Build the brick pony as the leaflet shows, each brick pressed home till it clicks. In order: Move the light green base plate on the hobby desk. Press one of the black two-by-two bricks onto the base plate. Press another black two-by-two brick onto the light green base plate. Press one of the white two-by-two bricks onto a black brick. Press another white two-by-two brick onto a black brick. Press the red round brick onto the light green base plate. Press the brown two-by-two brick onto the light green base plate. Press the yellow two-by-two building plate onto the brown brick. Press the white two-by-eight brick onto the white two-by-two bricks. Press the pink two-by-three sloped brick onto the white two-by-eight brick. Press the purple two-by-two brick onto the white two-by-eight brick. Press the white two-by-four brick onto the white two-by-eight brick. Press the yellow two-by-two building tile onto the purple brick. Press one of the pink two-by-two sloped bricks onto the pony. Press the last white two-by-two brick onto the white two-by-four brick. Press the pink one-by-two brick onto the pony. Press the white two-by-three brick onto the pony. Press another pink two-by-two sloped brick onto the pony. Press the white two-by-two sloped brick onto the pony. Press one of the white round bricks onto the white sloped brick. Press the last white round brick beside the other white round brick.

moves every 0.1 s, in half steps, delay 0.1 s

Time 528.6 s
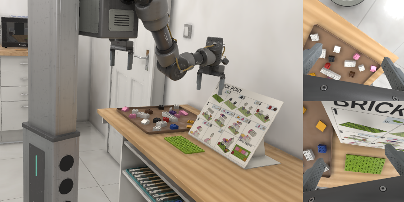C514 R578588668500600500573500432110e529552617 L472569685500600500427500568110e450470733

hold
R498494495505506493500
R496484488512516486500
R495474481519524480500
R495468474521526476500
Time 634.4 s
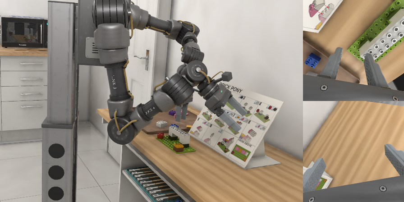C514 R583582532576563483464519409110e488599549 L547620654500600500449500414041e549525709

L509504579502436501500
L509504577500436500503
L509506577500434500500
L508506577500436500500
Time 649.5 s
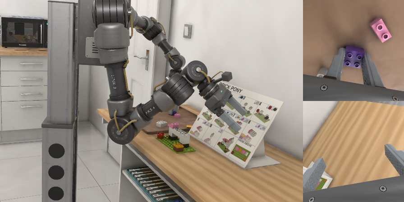C514 R583582532576563483464519409110e488599548 L545640752500600499435500424030e505524759

hold
L500500500
hold
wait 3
L500476500
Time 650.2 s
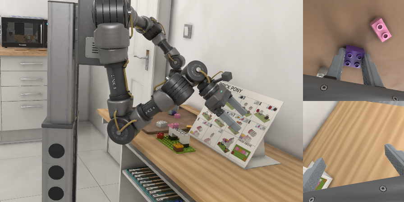C514 R583582532576563483464519409110e488599548 L545640752500600499435500424030e505524759

L500450496
L501432477500502500500
L499430454500504500500
L501446425500508500500e508470501
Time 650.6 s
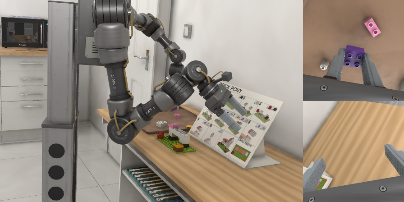C514 R583582532576563483464519409110e488599548 L545630749500600499435500424030e502519761

L498468404502510501500
L500480394502512501500
L501482392500512500500
L499482392497512501500
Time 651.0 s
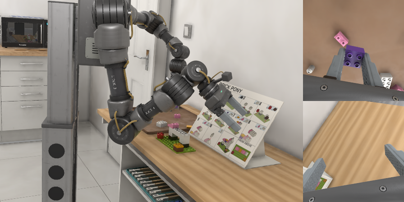C514 R583582532576563483464519409110e488599549 L545623730501600500429501429030e506516760

L497482391499510502500
L497482391500510500500
L499482392500510500500e571500447
L500482394500512500500e574498442
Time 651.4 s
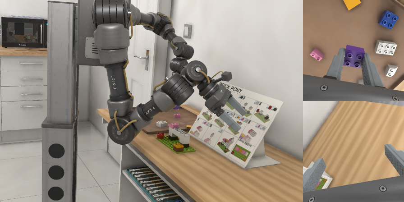C514 R583582532576563483464519409110e488599549 L544620707501600500424500435030e517517753

L501482392500512500500e574502435
L499484392499510502500e573506428
L498484389497510501500e573502417
L499488392500512500500
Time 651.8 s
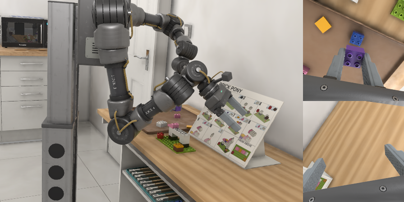C514 R583582532576563483464519409110e488599549 L544616685500600500419500441030e532517739

L499490392500512500500
L499494392500510500500
L499496392500510500500
L499498392498512499500
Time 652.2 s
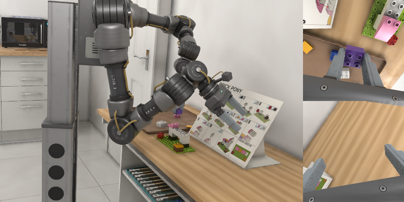C514 R583582532576563483464519409110e488599549 L543614663500600500415500447030e545518720

L498498395498512499500
L497502406500510500500e529504402
L499504424500508500500
L500510452
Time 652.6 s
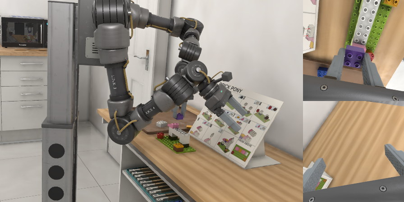C514 R583582532576563483464519409110e488599549 L543615642500600500411500454030e553520698

L499518480
L500520496
L499518502
hold
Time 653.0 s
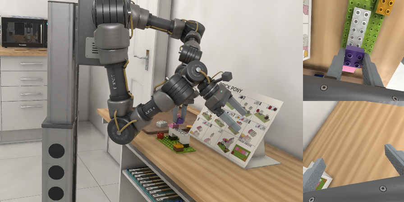C514 R583582532576563483464519409110e488599549 L543618638500600500411500455030e554523691

hold
hold
L500500500
hold
L500504500
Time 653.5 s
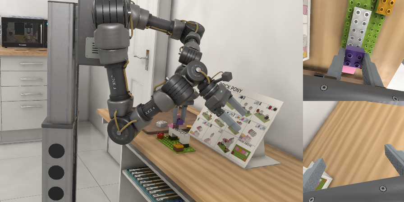C514 R583582532576563483464519409110e488599549 L543619638500600500411500455030e554524691

L500510500502502501500
L500516500
L497518501
L497518501
